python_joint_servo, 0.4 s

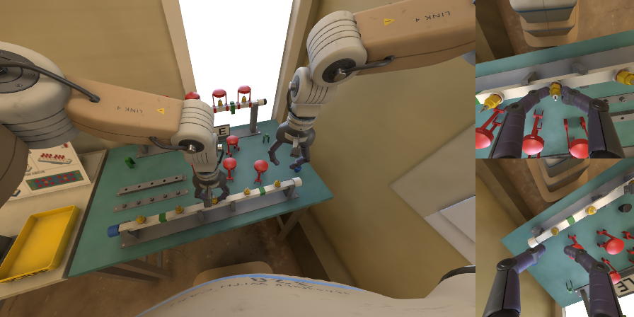R joints 122 23 -116 107 -69 24 107, 379 -201 212, -1 1 -100, 44 90 0, 30, tips 0 -23 146, 0 23 146. L joints 105 -8 -115 89 -63 14 96, 349 27 107, 0 0 -100, 2 100 0, 15, tips 0 17 146, 0 -14 147. Torso joints 540. Base. Camera 97 -13 587, 65 -10 -75, -15 -99 0
right.servo_j([2.129, 0.407, -2.030, 1.866, -1.204, 0.413, 1.872])
right.gripper.move(0.030)
right.move_thumb(0.000, -0.023, 0.146)
right.move_index(0.000, 0.023, 0.146)
left.servo_j([1.834, -0.145, -2.012, 1.553, -1.092, 0.253, 1.681])
left.gripper.move(0.015)
left.move_thumb(0.000, 0.017, 0.146)
left.move_index(0.000, -0.014, 0.147)
torso.move(0.540)
base.move(0.000, 0.000, 0.000)

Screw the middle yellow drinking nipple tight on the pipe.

right.servo_j([2.130, 0.407, -2.029, 1.867, -1.204, 0.414, 1.872])
left.servo_j([1.940, -0.199, -2.160, 1.585, -0.905, 0.341, 0.774])
left.gripper.move(0.000)
left.move_thumb(0.000, -0.003, 0.136)
left.move_index(0.000, 0.015, 0.131)
